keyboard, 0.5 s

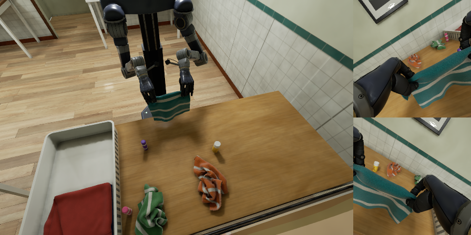R -138 694 650, 26 93 -28, 24 -34 -91, 5, tips 17 33 124, 17 54 125, 7 51 128, -13 48 122, -28 87 110. L 31 693 694, -8 93 -36, -25 33 91, 6, tips 17 -31 124, 21 -53 126, 3 -52 127, -13 -49 123, -28 -89 109. Base. Camera 1733, -1 80 59, 100 1 0

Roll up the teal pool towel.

R> x5 L> x6
